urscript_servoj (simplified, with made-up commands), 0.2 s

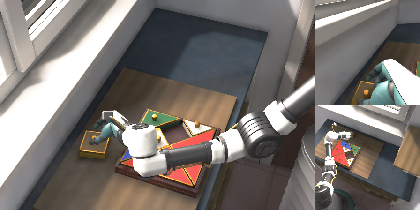R joints 39 -1 55 -56 -71 137, 656 -358 81, 69 -25 -67, -34 -94 0, 27, tips 15 18 125, 15 76 125, 7 44 74, -10 40 66, -21 39 59. Torso joints 332. Base. Camera 678 507 1084, -16 -67 -72, -97 23 0
servoj([0.6832, -0.0235, 0.9629, -0.9764, -1.2429, 2.3846])
rq_move(183)
set_thumb([0.015, 0.018, 0.125])
set_index([0.015, 0.076, 0.125])
set_middle([0.007, 0.044, 0.074])
set_ring([-0.010, 0.040, 0.066])
set_little([-0.021, 0.039, 0.059])
set_torso([0.332])
set_base([0.000, 0.000, 0.0000])

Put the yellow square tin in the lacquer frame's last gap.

servoj([0.6795, -0.0217, 0.9459, -0.9802, -1.2309, 2.4024])
rq_move(204)
set_thumb([0.015, 0.024, 0.125])
set_index([0.015, 0.071, 0.125])
set_ring([-0.010, 0.040, 0.065])
set_base([0.000, 0.000, -0.0001])
